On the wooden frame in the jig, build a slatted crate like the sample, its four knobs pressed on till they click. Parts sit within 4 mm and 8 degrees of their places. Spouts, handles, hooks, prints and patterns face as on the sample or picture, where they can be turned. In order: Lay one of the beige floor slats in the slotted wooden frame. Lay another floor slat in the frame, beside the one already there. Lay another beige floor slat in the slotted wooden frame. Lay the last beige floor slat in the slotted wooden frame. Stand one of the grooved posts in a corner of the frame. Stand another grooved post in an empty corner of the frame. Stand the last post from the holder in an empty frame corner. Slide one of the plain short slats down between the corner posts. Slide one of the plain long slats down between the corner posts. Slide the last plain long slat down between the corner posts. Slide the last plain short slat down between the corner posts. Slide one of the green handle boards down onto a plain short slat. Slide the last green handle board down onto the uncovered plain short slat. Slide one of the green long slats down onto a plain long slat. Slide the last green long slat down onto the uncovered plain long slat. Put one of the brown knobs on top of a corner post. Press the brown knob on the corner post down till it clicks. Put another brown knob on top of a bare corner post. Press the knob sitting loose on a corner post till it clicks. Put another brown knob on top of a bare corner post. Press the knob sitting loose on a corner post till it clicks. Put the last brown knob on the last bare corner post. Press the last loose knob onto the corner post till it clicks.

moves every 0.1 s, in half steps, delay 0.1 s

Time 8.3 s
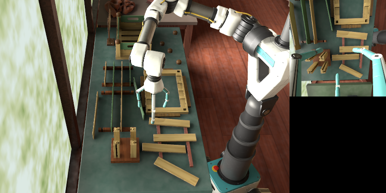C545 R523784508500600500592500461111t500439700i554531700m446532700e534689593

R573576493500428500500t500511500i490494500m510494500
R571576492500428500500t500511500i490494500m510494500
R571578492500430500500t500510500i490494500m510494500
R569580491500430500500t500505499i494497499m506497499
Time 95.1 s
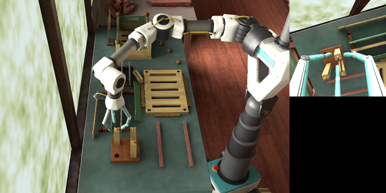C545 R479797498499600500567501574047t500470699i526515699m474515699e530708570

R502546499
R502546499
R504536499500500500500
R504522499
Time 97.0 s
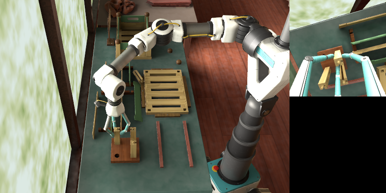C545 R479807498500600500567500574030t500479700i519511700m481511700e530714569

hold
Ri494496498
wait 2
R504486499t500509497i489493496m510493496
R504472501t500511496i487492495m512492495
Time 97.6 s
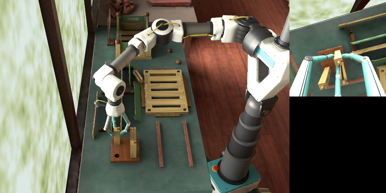C545 R479807498500600500567500574029t500480699i518511700m482511700e530714569

R504452501t500511497m513492495
R504436501
R510408503500498500500i488491495
R515380505500494500500
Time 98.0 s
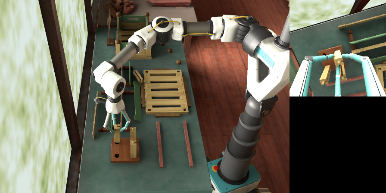C545 R479801498500600500567500574028t500481699i518511699m482511699e530711570

R531360515501486498500e506424535
R550356529501476498500
R579382549501462498500
R603418566500448500500
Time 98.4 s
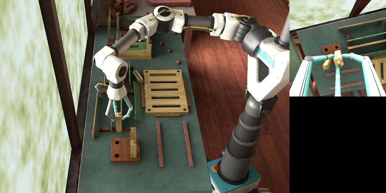C545 R484777501500600499560501580028t500480699i518511699m482511699e531696580

R622468580500438500500
R631504585501434498500i488492496m512491496
R635532586501432498500
R636544584501432498500e529518611
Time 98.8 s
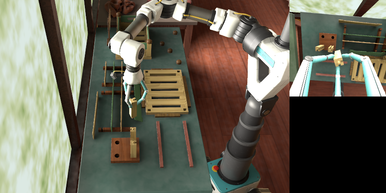C545 R504772514499600499529501596028t500480699i518511699m482510699e535694601

R636548584502432499500
R636548584502434499500
R636548584501434498500
R634550584501432496500
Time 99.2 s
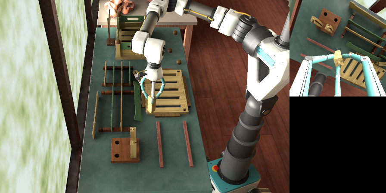C545 R526780529499600500490500600028t500480699i518511699m482510699e541698618

R633548586501432496500e548530591
R634548584502432499500e550526586
R628550580501436498500e554528585
R622552574501440498500e552532576
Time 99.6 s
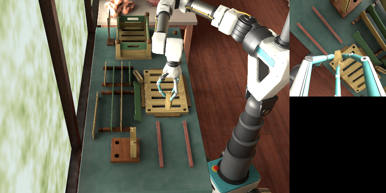C545 R545788541500600500457500590028t500480699i518511699m482510699e546701629

R604554564501448498500
R585552550502458499500
R557544534502472499500i489491496
R534536519501484498500
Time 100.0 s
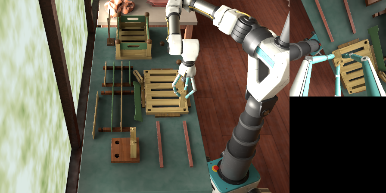C545 R563797553500600500431501572028t500480699i518511699m482510699e553706639

R517522507500494500500
R508510502500498500500
hold
hold
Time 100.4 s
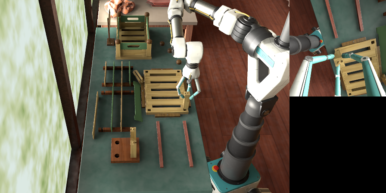C545 R567802556501600500426500567028t500480699i518510699m482510699e555709641

hold
hold
R503500497
R501500496
hold
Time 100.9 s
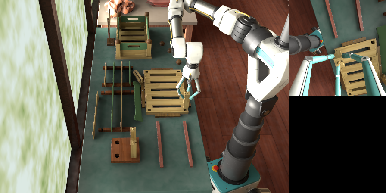C545 R567802556501600500426500567028t500480699i518510699m482510699e554709640

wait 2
R503500497
R504502495500502500500
R504504495
R503504497i489491496m511491496
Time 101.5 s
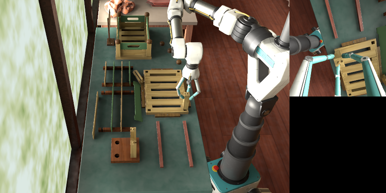C545 R567802555501600500426501567028t500480699i518510699m482510699e554709640

R502506499
R502506499
R502508499
R502508499
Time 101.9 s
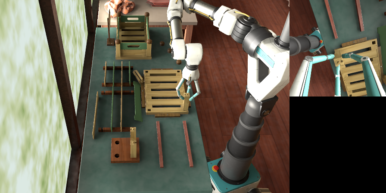C545 R567804555501600500426501568028t500480699i518510699m482510699e554710639

hold
hold
hold
R502508499t500519494i480485492m520486492
R504512501t500529489i468479484m532479484
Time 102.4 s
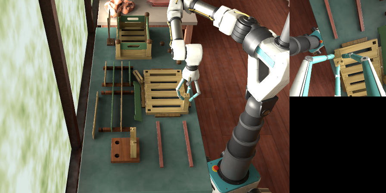C545 R567804555501600500426501568028t500480699i518510699m482510699e554710639

R504518501t500530488i466478483m534478483
R504522501m533478484
R502526501i466477483m521485490
R504530501i462480483m515489494
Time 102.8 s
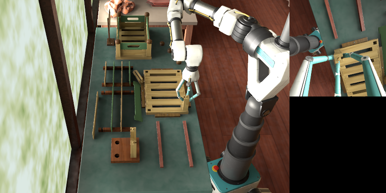C545 R567806555500600500426500568017t500485697i520508698m494504694e554711639

R504534501i460482483m521488490
R503536503
R503534503
R503534503
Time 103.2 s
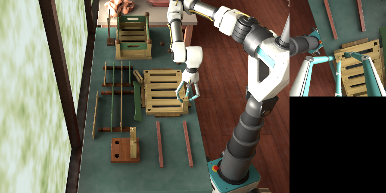C545 R567808555499600499426500568016t500489695i523508699m498506693e553712639

hold
hold
hold
hold
